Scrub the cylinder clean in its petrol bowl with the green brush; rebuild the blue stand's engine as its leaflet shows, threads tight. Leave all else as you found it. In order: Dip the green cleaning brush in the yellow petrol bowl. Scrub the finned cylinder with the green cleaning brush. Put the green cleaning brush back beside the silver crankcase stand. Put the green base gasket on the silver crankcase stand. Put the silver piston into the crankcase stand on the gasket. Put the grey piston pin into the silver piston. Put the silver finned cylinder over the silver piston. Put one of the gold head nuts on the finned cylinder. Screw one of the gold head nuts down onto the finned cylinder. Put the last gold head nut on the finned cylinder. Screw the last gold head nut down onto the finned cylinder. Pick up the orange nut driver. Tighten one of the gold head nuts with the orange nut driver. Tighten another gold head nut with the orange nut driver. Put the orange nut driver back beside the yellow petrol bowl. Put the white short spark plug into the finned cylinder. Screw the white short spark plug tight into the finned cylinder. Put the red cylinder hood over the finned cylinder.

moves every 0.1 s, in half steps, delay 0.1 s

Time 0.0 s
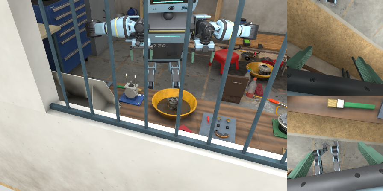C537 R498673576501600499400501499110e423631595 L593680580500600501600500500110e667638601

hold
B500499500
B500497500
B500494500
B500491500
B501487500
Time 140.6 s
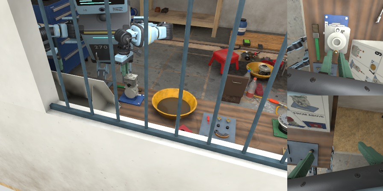C537 R365673545500600500400500499110e309636596 L474671528500600500451500413016e532628578

hold
hold
L493486509500496500500
L480474522500490500504
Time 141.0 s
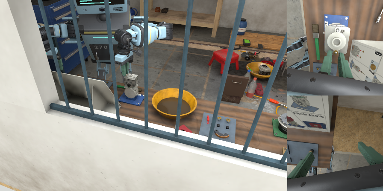C537 R365673545500600500400500499110e309636596 L474671528500600500451500413016e532628578

L461484545500478500500
L443510565500466500500
L436538572500458500500e490496497
L436558572502456502500e485500494
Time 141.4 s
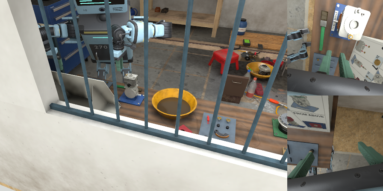C537 R365673545500600500400500499110e309636596 L464670539501600499469500405020e531626579

L438568572502456502500
L438570572500456502500
L438568570500456502500
L441566565502458502500
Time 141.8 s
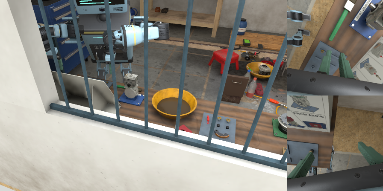C537 R365673545500600500400500499110e309636596 L451685555500600499502499400020e526627576

L455560550502468500500e466510486
L473550531500480500500
L488530514
L496510504500498502500
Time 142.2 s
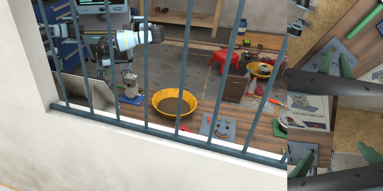C537 R365673545500600500400500499110e309636596 L442697564500600500523500403020e518631573

hold
hold
L500526498502502500500
L500552496
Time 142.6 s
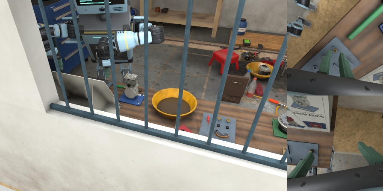C537 R365673545500600500400500499110e309636596 L442697564500600500523500403020e519631573

L500556498500502500500
L500540498
L500522500
hold
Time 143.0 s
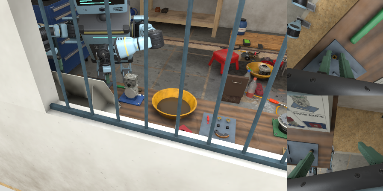C537 R365673545500600500400500499110e309636596 L442708564500600500522500402020e518637571

hold
L500500500500500500480
hold
hold
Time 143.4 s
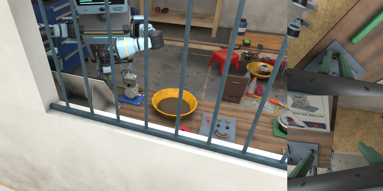C537 R365673545500600500400500499110e309636596 L442708564500600500522500402011e518638571

hold
hold
hold
L507482493
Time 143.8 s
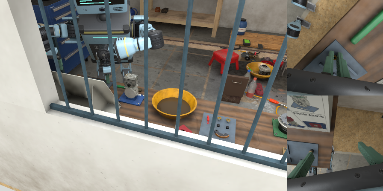C537 R365673545500600500400500499110e309636596 L442708564500600500522500402009e518638571

L518460486500498500500e517474510
L535442472500496500500e530464517
L549430458500494498500
L556424449500492500500
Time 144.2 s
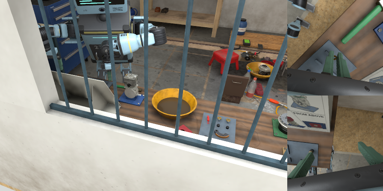C537 R365673545500600500400500499110e309636596 L449696558500600500525500403009e524631574

L560422449500490500500
L560420449500490500500
L560420447500490498500
L562422446500490498500e521470522
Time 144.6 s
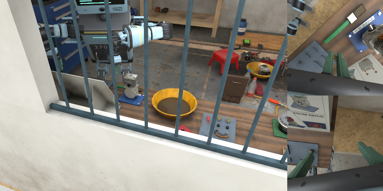C537 R365673545500600500400500499110e309636596 L461681548499600500531500405009e532627579

L562422446500492500500e516470520
L564426444500492500500e510476515
L568436442500490498500
L571470437500490498500
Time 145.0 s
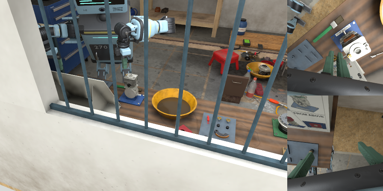C537 R365673545500600500400500499110e309636596 L475664536500600500537501407009e535622583

L573504437500492500500
L555530453500494500500
L533538472498496498500
L514526486498498498500
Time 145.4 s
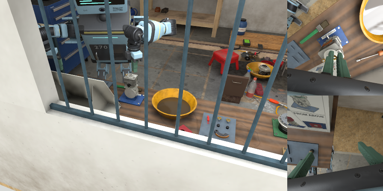C537 R366673545500600500400500499110e309636596 L488666524500600501542501409009e537624583

L504510496
hold
hold
L500504500
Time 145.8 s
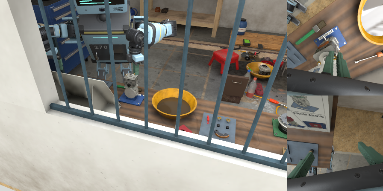C537 R365673545500600500400500499110e309636596 L489668523500600500543500410009e538626583

L500508500
hold
L500502500
L500506500e500496502
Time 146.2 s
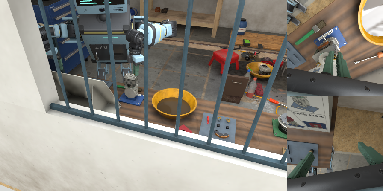C537 R365673545500600500400500499110e309636596 L489669523500600500543500410009e538626582

L500512500
L498508500
L500504500500508500500
L500504498500546500500
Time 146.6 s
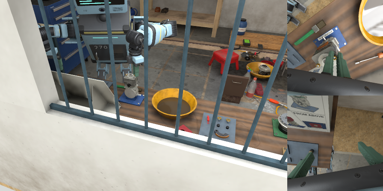C537 R365673545500600500400500499110e309636596 L489670523500600500542500409009e538626583

L502504496500588500500e500508496
L499504494500608500500
L499504494500612498500
L497504494498612500500e497510494
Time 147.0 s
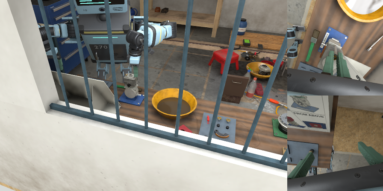C537 R365673545500600500400500499110e309636596 L489670522500600500469500405009e538629581

L498504496500612500500
L496504496500612500500
L496504496500606500500e496506496
L496504498500582500500
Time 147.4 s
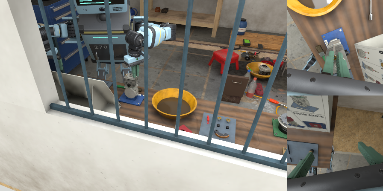C537 R365673545500600500400500499110e309636596 L489670521500600500409500458009e537630580

L498502500500556500500
L498498500500530500500
L500494500
hold
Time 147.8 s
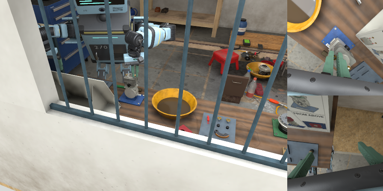C537 R365673545500600500400500499110e309636596 L488670521500600500401500483009e536631580

hold
hold
L500500502500500500510
L500506502500492500506
